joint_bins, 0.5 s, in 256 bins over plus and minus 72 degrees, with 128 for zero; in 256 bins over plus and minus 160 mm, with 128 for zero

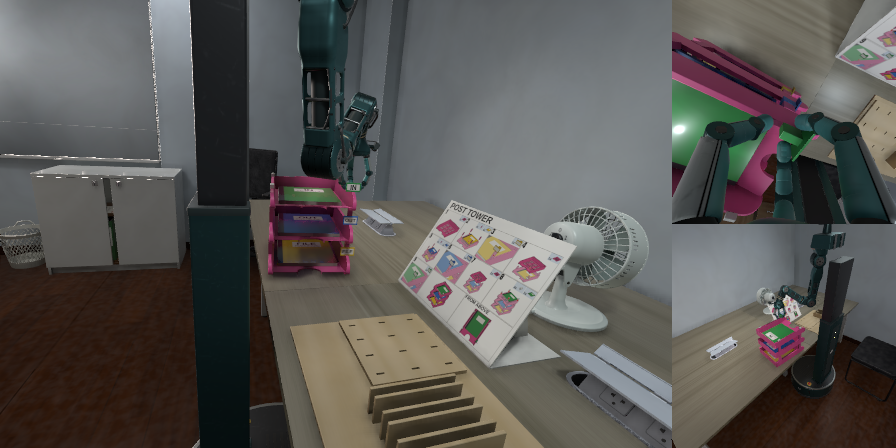R joints -51 0 127 20 -92 154, 254 273 1036, 0 -1 -100, -11 -99 1, 31, tips 0 -24 153, 21 12 153, -21 12 152. Torso joints 844. Base. Camera -80 -756 1211, 26 93 -27, 97 -25 7

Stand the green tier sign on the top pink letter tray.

128 139 140 129 106 136 103 128 118 128 137 134 129 119 133 128 128 128 128 128
